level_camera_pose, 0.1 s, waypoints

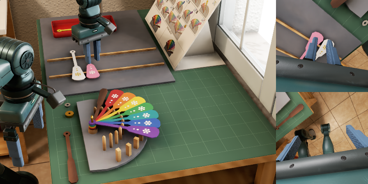R -228 612 685, 0 100 0, -15 0 -99, 110. L -142 707 1188, 0 100 0, -80 0 -59, 22. Base. Camera 808, 0 58 82, 100 0 0
R443653421500600500485500401110 L465677547500600500420500441022 B500500500

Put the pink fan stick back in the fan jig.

L462678560499600501412500452022
